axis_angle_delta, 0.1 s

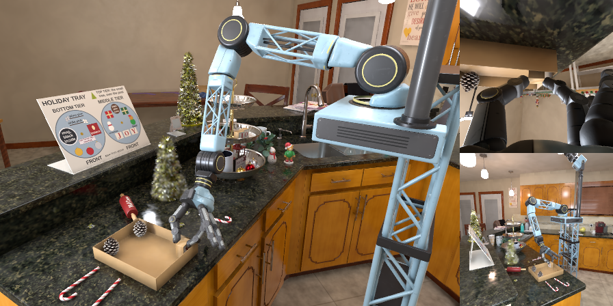R 496 414 62, -14 69 -71, -98 -18 1, 25, tips 0 -26 176, 30 121 160, 0 23 177, -30 119 162. Base. Camera -94 1044 681, 52 -78 -35, -83 -56 1

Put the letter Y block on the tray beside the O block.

position: 0.1 0.0 -0.1; rotation: -0.24 -0.96 -0.12 0.2; gripper: 1.0; thumb: 0.0 0.9 -0.3; index: 0.0 -0.8 0.6; middle: 0.0 -1.3 -0.4; ring: 0.0 -0.7 0.6
base: 0.0 0.0 0.0
